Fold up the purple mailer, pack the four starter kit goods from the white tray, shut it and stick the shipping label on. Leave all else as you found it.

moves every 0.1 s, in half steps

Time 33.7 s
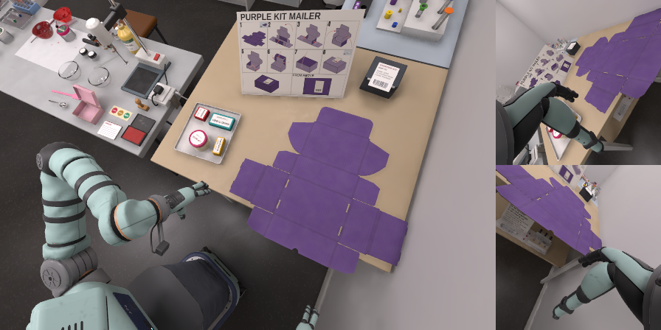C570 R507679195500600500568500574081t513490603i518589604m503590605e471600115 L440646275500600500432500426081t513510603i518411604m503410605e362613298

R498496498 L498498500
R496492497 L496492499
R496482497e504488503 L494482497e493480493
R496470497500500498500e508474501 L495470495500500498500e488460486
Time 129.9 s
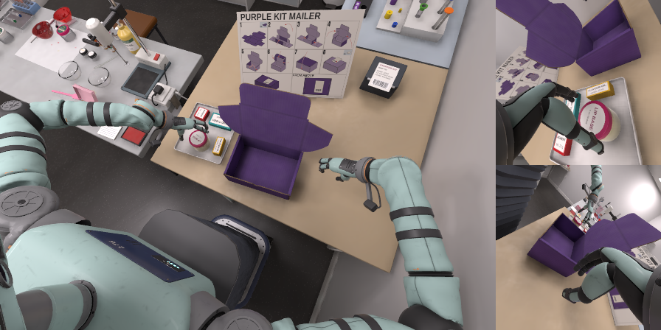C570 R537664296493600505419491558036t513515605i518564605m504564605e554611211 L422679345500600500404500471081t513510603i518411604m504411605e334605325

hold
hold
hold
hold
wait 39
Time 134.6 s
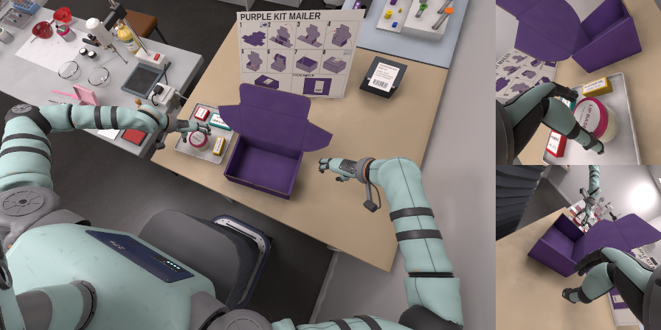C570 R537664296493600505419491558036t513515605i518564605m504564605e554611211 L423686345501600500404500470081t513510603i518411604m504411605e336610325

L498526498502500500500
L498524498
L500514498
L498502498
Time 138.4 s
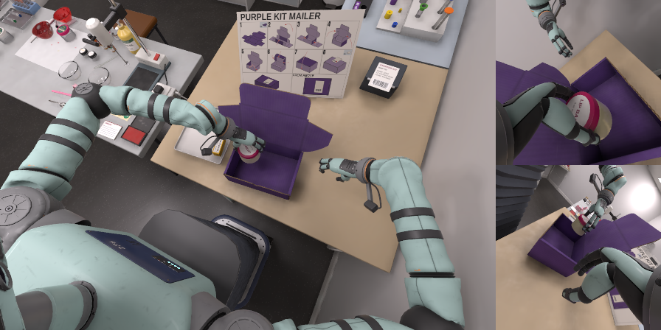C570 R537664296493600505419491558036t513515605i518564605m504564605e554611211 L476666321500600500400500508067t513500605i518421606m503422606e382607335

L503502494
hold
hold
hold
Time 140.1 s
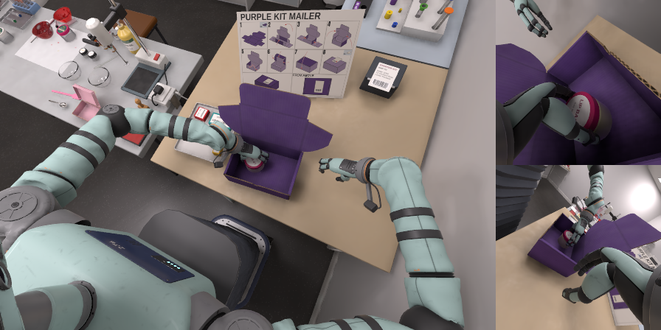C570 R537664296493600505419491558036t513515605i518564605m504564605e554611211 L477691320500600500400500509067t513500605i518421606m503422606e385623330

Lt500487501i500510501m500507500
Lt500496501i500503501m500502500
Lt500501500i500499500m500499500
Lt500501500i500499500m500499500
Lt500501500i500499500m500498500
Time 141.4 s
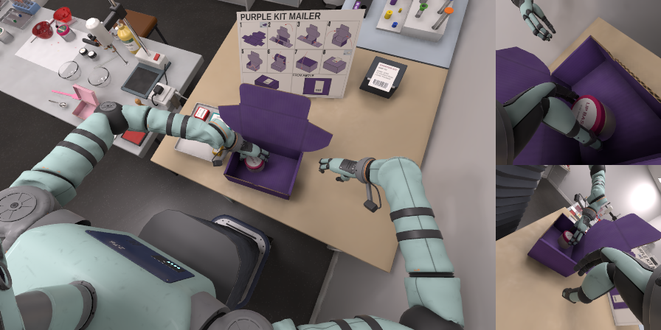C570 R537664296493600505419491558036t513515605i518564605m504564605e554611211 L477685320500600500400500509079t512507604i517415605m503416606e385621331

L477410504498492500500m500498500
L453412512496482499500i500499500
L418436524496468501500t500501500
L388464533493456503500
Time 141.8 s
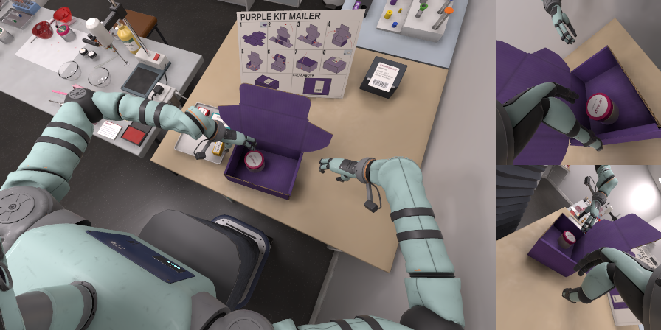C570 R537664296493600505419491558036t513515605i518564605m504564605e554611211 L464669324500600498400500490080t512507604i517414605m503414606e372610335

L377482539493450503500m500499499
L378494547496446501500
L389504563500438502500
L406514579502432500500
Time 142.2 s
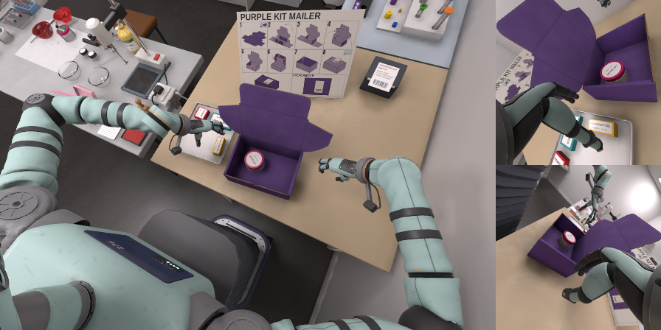C570 R537664296493600505419491558036t513515605i518564605m504564605e554611211 L439669337501600496415499448081t512507604i517414605m503414605e348607331

L450522599506430499500
L492526612511432498500
L520530601513440496500
L532534581513452496500e563546509
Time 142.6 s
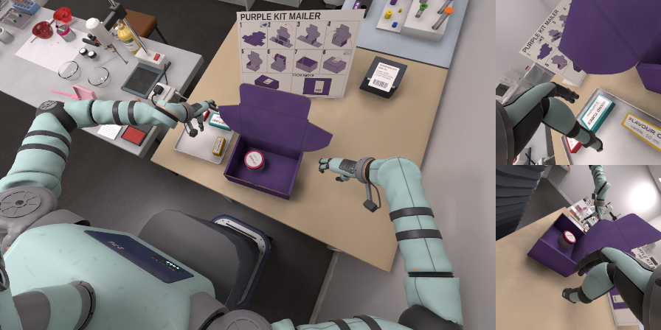C570 R537664296493600505419491558036t513515605i518564605m504564605e554611212 L438675359504600504448505415081t512507604i517414605m503414605e350614330

L532534561511462496500e564540506
L529530544509470497500
L516518523506482499500
hold
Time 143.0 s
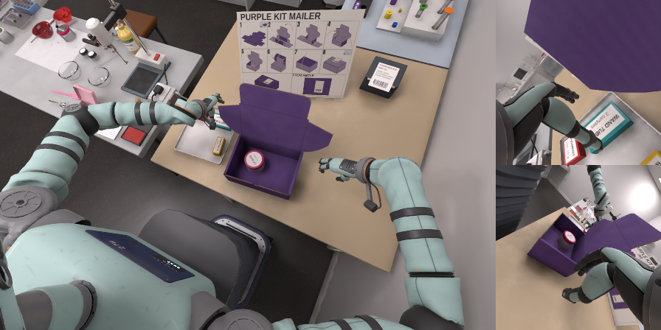C570 R537664296493600505419491558036t513515605i518564605m504564605e554611211 L444681368504600509464510407081t512507604i517414605m503414605e361621331

hold
hold
L498528500t500496500i500501500m500504500
L500556502t500494500i500504500m500506500
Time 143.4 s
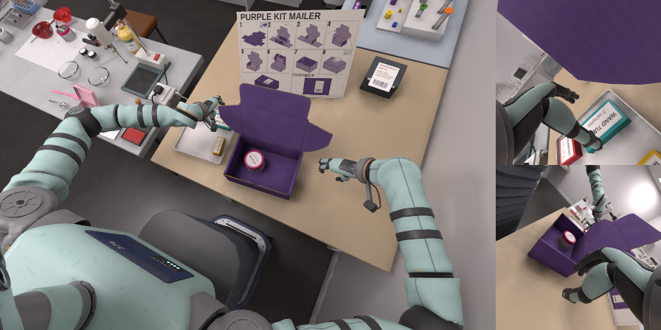C570 R537664296493600505419491558036t513515605i518564605m504564605e554611211 L443685368504599509464510407077t512505604i517415605m503415605e362623330

L500558502
L498550500t500497500i501504500m500504500
L498536498t500497500i500501500
L496522497t500492501i500504501m500504501
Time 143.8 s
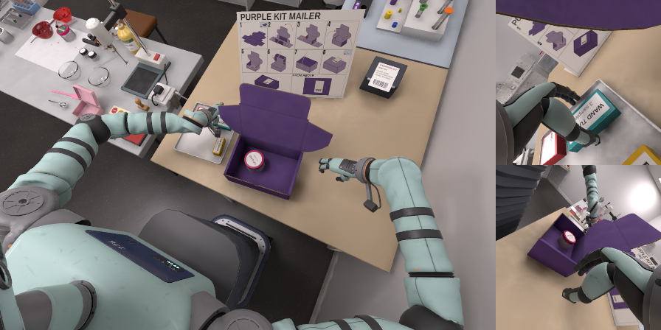C570 R537664296493600505419491558036t513515605i518564605m504564605e554611211 L444696368504599510464510407068t513500604i518419605m503420605e364629328

L498516498t500499500i500502500m500501500
L498514500t500501500
L498508500m500499500
Lt500502500
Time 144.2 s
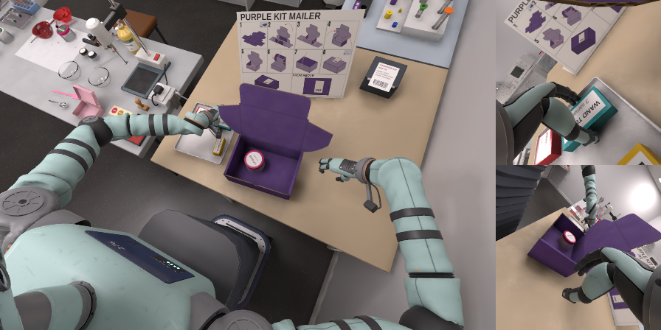C570 R537664296493600505419491558036t513515605i518564605m504564605e554611211 L444698368504599510464510407065t512498605i518421606m503421605e365630327

Lt500503500
hold
Lt501499500i500502500m500503500
Lt501497500i500504500m500505500
Li500504500m500505500
Lt501496500i500504500m500505500
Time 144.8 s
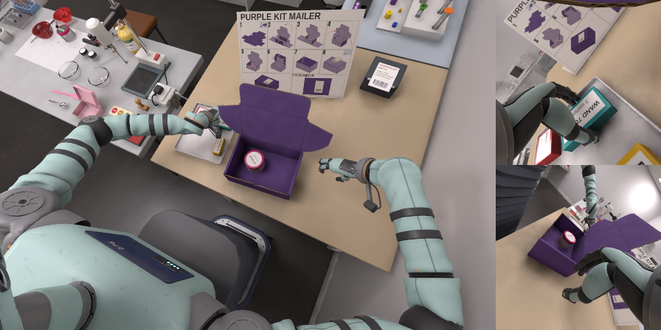C570 R537664296493600505419491558036t513515605i518564605m504564605e554611211 L444698368504600509464510407060t512498605i518424605m503425605e365630327

Li500504500m500505500
Lt500496500i500504500m500505500
Lt500495500i500504500m500505500
Li500504500m500505500
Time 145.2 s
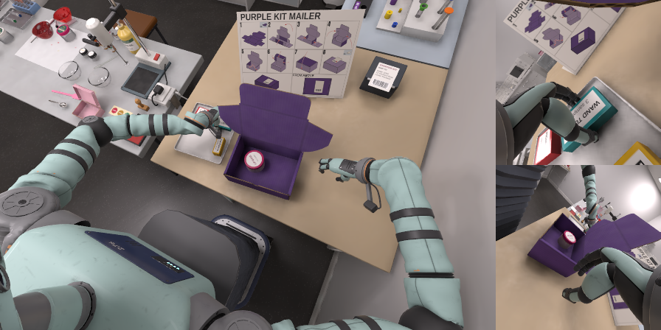C570 R537664296493600505419491558036t513515605i518564605m504564605e554611211 L444698368504600509464510407055t512497604i518429605m503430605e365630327

Li500505500m500505500
Lt501499500i500505500m500499500
Li500505500m500499500
Lt501495501i500501500m500502500
Lt501490500i500503499m500504499
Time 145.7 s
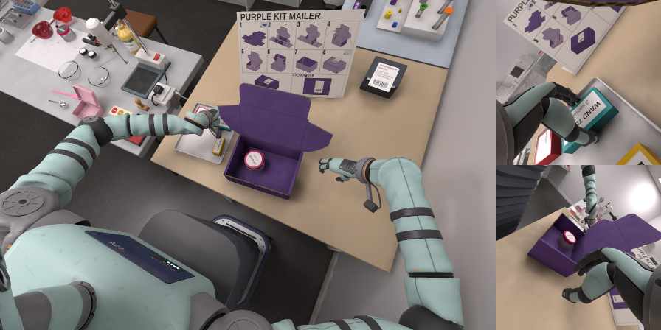C570 R537664296493600505419491558036t513515605i518564605m504564605e554611211 L444698368504600509464510407053t512498604i518433606m503432606e365630327

Lt501485500i500505499m500505499
Li500506499
Li500506500
Lm500505500
Lm500505499
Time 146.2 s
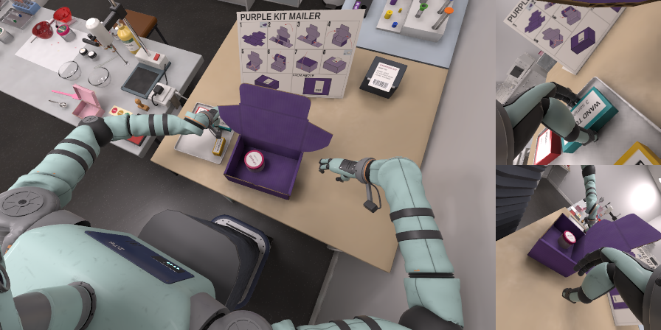C570 R537664296493600505419491558036t513515605i518564605m504564605e554611211 L444698368504600509464510407051t512497604i518434605m503433605e365630327

hold
L498500500
L498488500e499492506
L496472497502502498500e492482509
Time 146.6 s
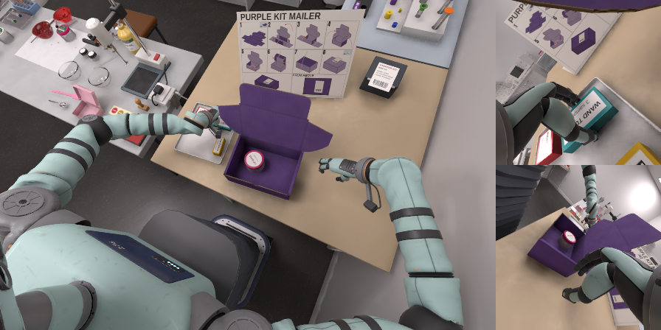C570 R537664296493600505419491558036t513515605i518564605m504564605e554611211 L444697368504599509464510407050t512496604i518434606m503433605e365630327

L489444484502506498500
L480422466502512498500
L471420436500522498500
L468424409500532500500e433452500
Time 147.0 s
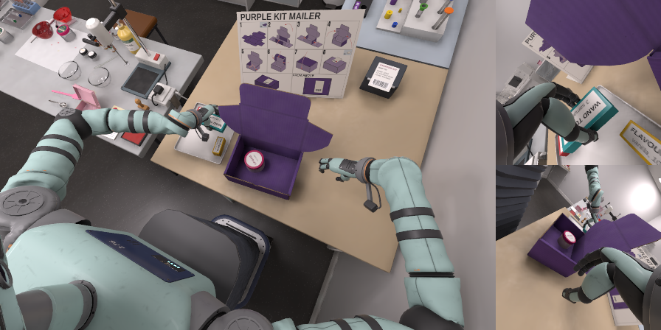C570 R537664296493600505419491558036t513515605i518564605m504564605e554611211 L439681358506599510452512413050t512496604i518433606m503433605e355622329

L478432394498540500500e445452500
L500440388496544499500e467462502
L534452390496546499500e504480509
L565462400496548499500e542492516
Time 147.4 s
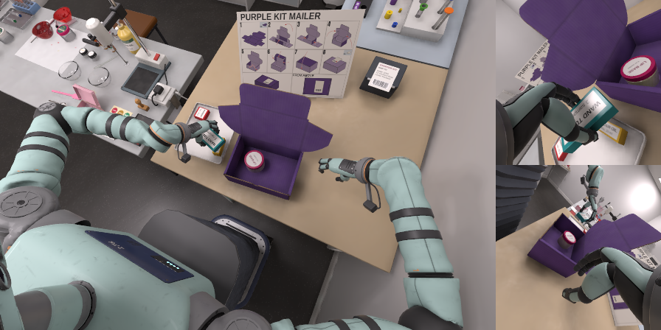C570 R537664296493600505419491558036t513515605i518564605m504564605e554611211 L443670334510599506427512433050t512496604i518433606m503433605e348615329

L591472415498546500500e573500521
L606478430498542500500e598504522
L614486443498538500500e609504516
L620494455500534500500e617504507
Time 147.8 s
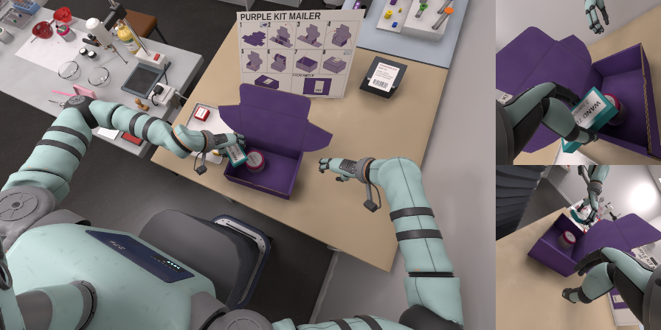C570 R537664296493600505419491558036t513515605i518564605m504564605e554611211 L467667320511599502410511459050t512496604i518433606m503433605e368615333

L623504463502530498500e621504495
L622514467502530498500
L616528466502530500500
L601536470502526500500
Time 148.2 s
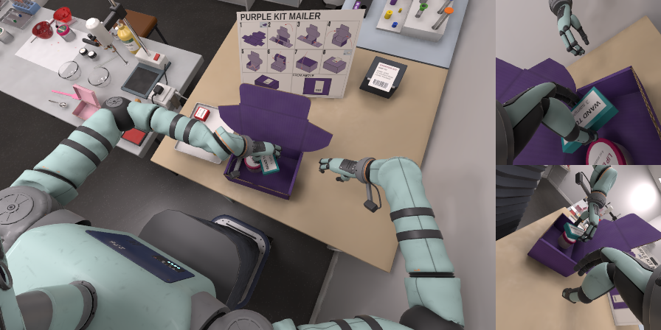C570 R537664296493600505419491558036t513515605i518564605m504564605e554611211 L494672313510600502403510480050t512496604i518433606m503433605e394616331

L560522480502516498500
L518504493
hold
hold
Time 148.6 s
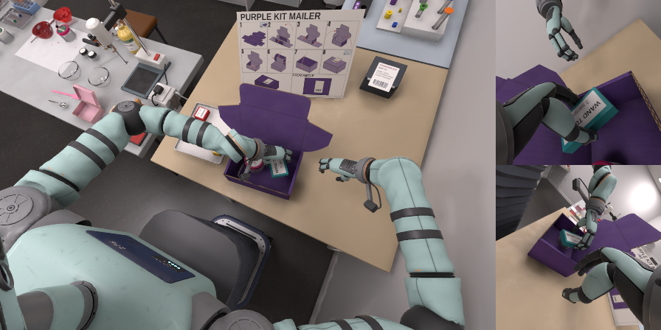C570 R537664296493600505419491558036t513515605i518564605m504564605e554611211 L499674312510599502402511485050t512496604i518433606m503433605e401618328

hold
hold
L500528498t499487500i500507499
L498560498
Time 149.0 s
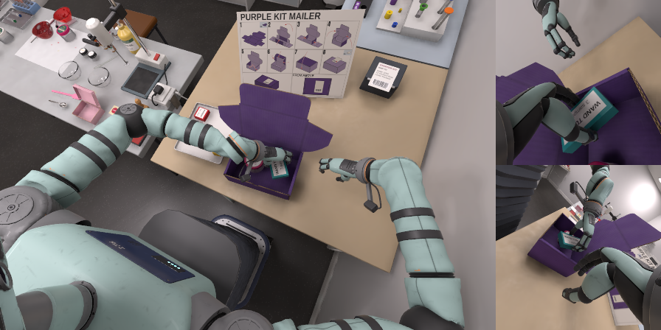C570 R537664296493600505419491558036t513515605i518564605m504564605e554611211 L499679311510599502402511484050t512496604i518434606m503433605e401620327

L496574499
L496572501
L496562501
L498548498
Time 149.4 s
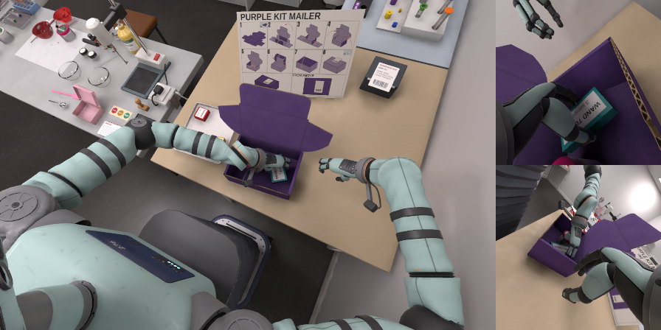C570 R537664296493600505419491558036t513515605i518564605m504564605e554611211 L499695312510599502402511484050t511496604i518434605m503433605e402629322

L498530498
L496518499
Lt502487499
L498500500
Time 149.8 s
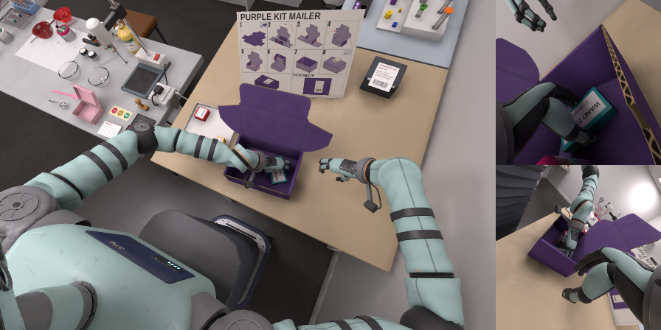C570 R537664296493600505419491558036t513515605i518564605m504564605e554611211 L499698312511599502402511484050t511496604i518434605m503433605e403632320

L498500500
hold
L498496500
hold
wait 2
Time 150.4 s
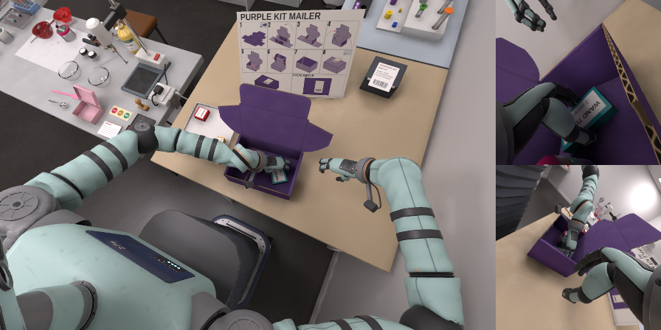C570 R537664296493600505419491558036t513515605i518564605m504564605e554611211 L499698312510599502402511484050t512496604i518434605m503433605e403632320

Lt500489500i499505499m501504499
Lt500495500i500502500m500501500
Lt500501500i500499500m500499500
hold
Lt500502500i500499500m500499500
Lt500502500i500498500m500498500
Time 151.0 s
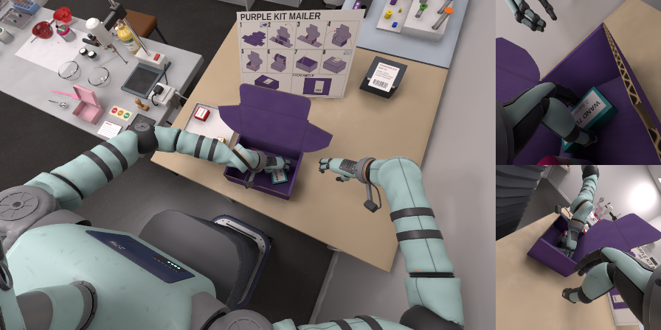C570 R537664296493600505419491558036t513515605i518564605m504564605e554611211 L499698312511599502402511484054t512498604i518432605m503432605e403632320

Lt500504500i500496500m500496500
Lt500504500
hold
Lt500501500
Lt500499500i500498500m500498500
L496468497t500497500i500497500m500497500
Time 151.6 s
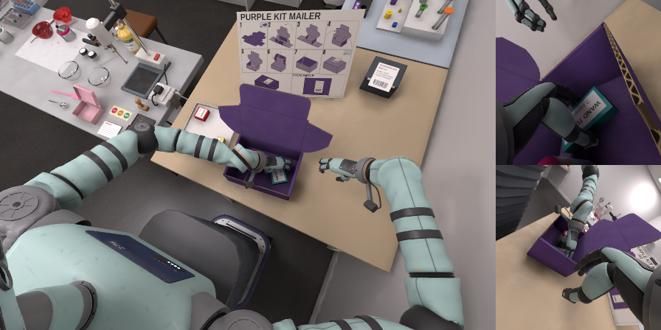C570 R537664296493600505419491558036t513515605i518564605m504564605e554611211 L499698312511599502402511484062t512502604i518428605m503428605e403632320

L496428497
L496404497t500496500
L494394497500502500500
L470398509499512506500t500497501
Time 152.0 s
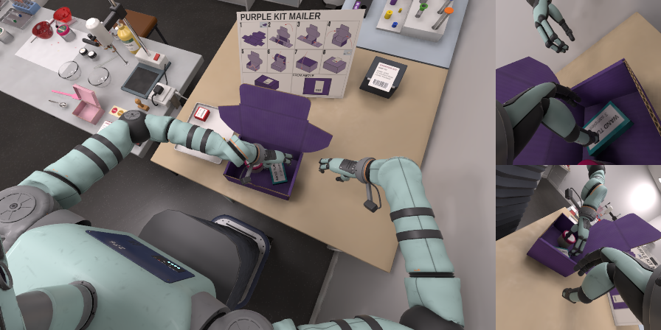C570 R537664296493600505419491558036t513515605i518564605m504564605e554611211 L499679311511599502402511485060t512498604i518425605m503425605e401623326

L438408525498524510500
L412428539500532512500
L391450543502534511500t500499500
L382468548503534509500
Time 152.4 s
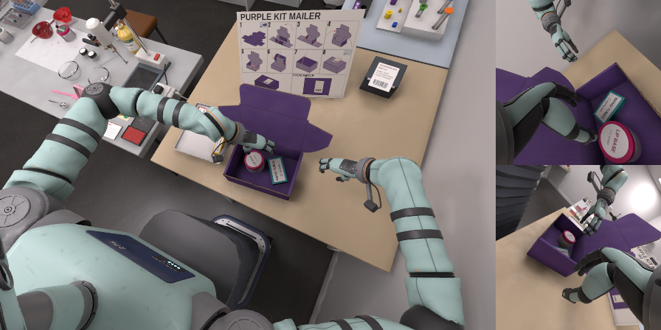C570 R537664296493600505419491558036t513515605i518564605m504564605e554611211 L481664319504600502400504506059t513496605i518425605m503425605e385605335

L381482552505532507500
L384492558508528503500
L387500565510526502500
L391508572510522500500
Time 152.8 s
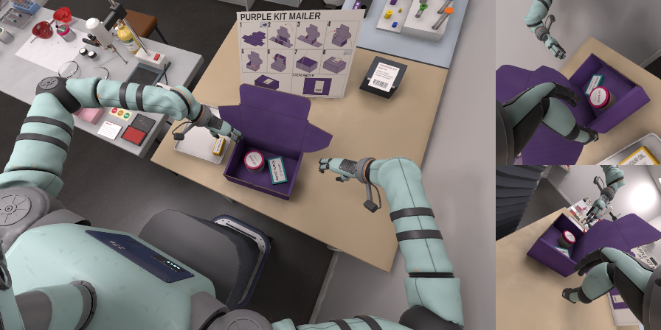C570 R537664296493600505419491558036t513515605i518564605m504564605e554611211 L455662332502600507404500529058t513496605i518425605m503425605e362600336

L396514581513518498500
L405520588515516497500
L414526592517512495500
L425536598518508493500
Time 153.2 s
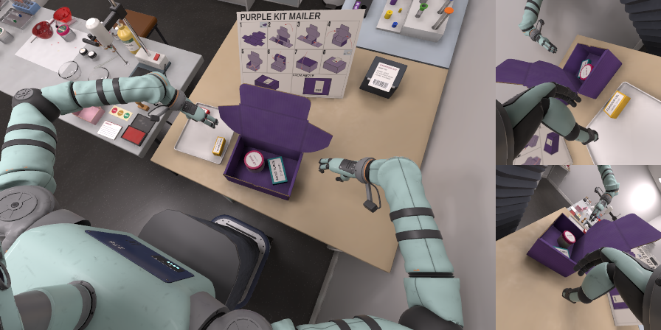C570 R537664296493600505419491558036t513515605i518564605m504564605e554611211 L434666351507598517408499540058t513496605i518425605m503425605e345603331

L435542600519504493500e482532487
L450544586518502493500e496534491
L465542567516502493500
L474538554513500494500
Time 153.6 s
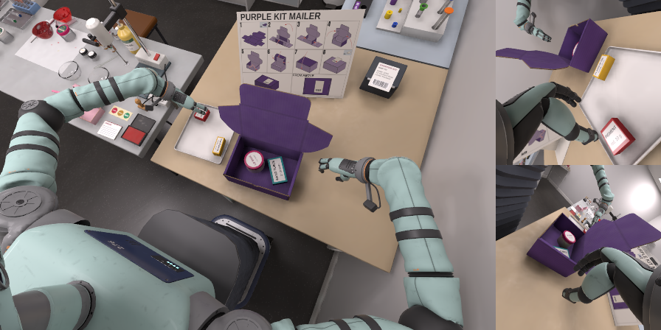C570 R537664296493600505419491558036t513515605i518564605m504564605e554611211 L423676371514595529410500543058t513496605i518425605m503425605e343611328

L479534549513498494500
L488524530
hold
L500498498502500500500
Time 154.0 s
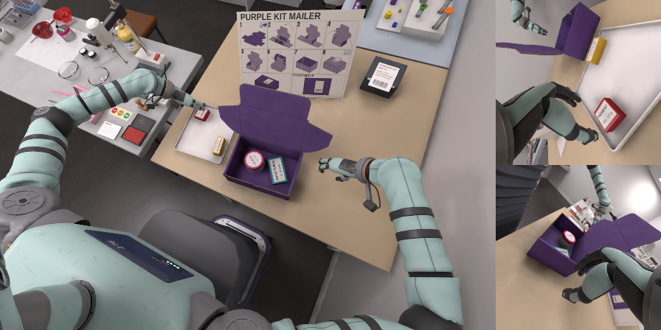C570 R537664296493600505419491558036t513515605i518564605m504564605e554611211 L420681378516593534409500542058t513496605i518425605m503425605e345616327

hold
hold
hold
L502526498500502500500t500503500i500498500m500498500
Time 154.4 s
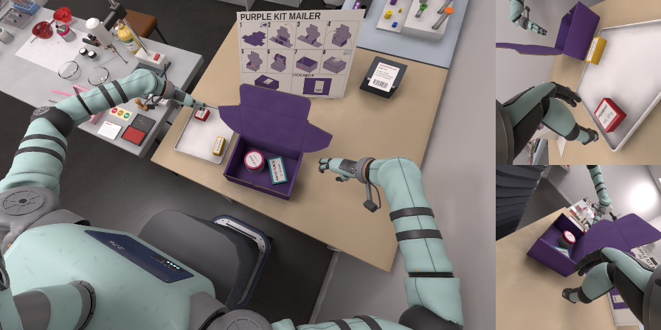C570 R537664296493600505419491558036t513515605i518564605m504564605e554611211 L421682378516593534409500542058t513496605i518425605m503425605e344616327

L504554499
L506556499500502500500i500498500m500498500
L504546499
L500532498502502500500
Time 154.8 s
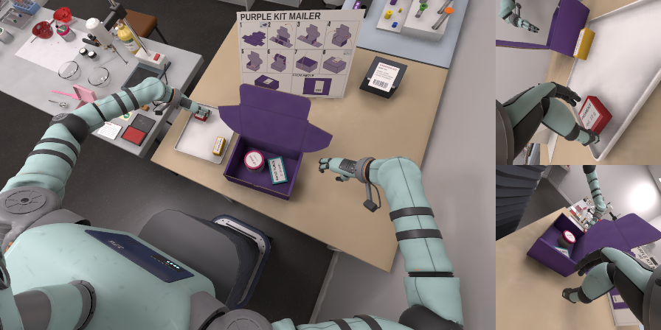C570 R537664296493600505419491558036t513515605i518564605m504564605e554611211 L422694379516593533410500544063t512499605i518423605m503423605e350624326

L499520496
L498514498
L500512498
L500508498
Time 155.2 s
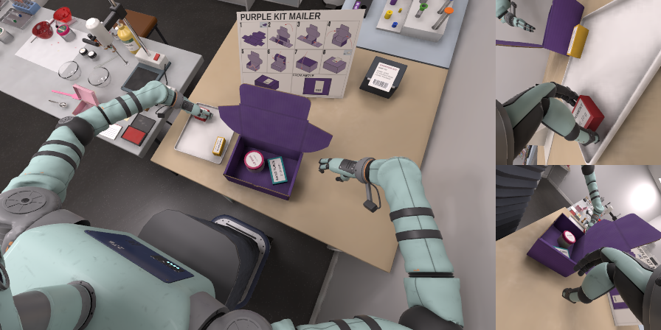C570 R537664296493600505419491558036t513515605i518564605m504564605e554611211 L422698378516593534410500544063t512499605i518423605m503423605e352627326

hold
hold
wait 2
Lt500496500i500504500m500505500
hold
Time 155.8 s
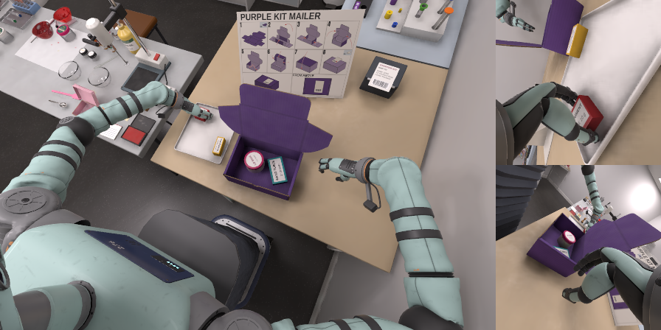C570 R537664296493600505419491558036t513515605i518564605m504564605e554611211 L422698378516593534410500544060t513497605i518425605m503425605e352628325

Li500505500m500505500
Lt500496500i500505500m500505500
Lt500496500i500505500m500505500
Li500505500m500505500
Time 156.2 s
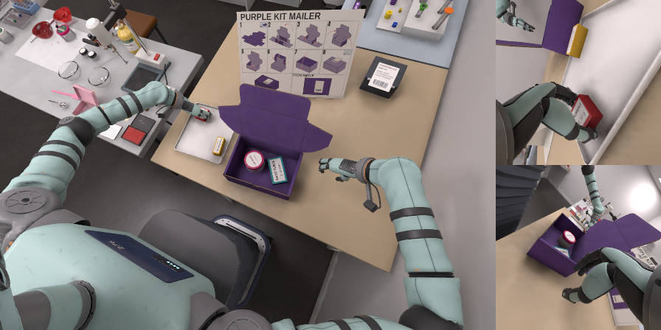C570 R537664296493600505419491558036t513515605i518564605m504564605e554611211 L422698378516593534410500544050t513493605i518430605m503431605e352627325

Lt500496500i500505500m500505500
Lt500501500i500505500m500501500
Li500505500
Lt500496500i500501500m500502500
Lt500490499i500503499m500503499
Lt501486499i500505499m500504499
